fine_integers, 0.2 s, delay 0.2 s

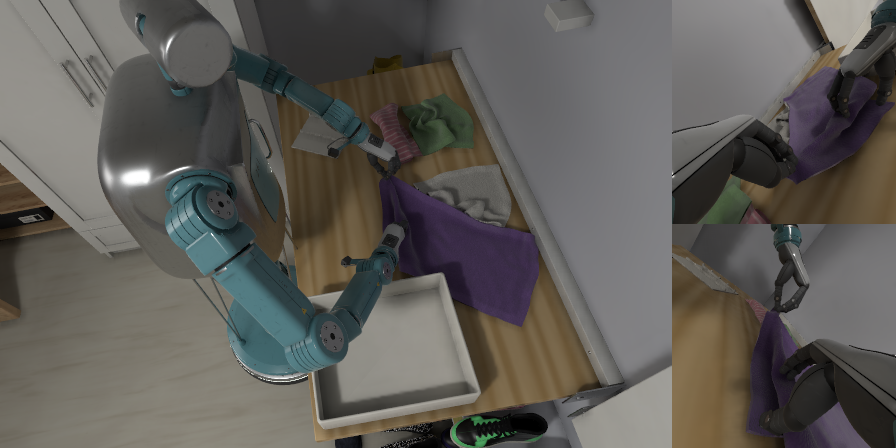R 417 -93 811, 18 32 -93, 58 73 36, 61, tips 15 9 124, 21 85 126, 4 85 125. L 440 90 885, 10 -10 -99, -88 46 -13, 0, tips 16 -46 122, 24 -51 124, 5 -54 125. Base. Camera 256 -713 1915, 1 55 -84, 98 -18 -11
41678,-9348,81051,9890,28512,5614,6092,1480,943,12450,2087,8534,12580,417,8536,12541,43981,9032,88549,-16072,26539,-2159,0,1616,-4574,12188,2442,-5061,12412,454,-5386,12472,0,0,0

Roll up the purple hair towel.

40778,-9532,81633,9580,28687,5735,3532,1625,2956,12200,2085,7334,12480,418,7770,12444,43991,9031,88556,-16075,26537,-2156,0,1777,-6325,11357,2021,-3838,11825,489,-4624,12108,-2,1,-3
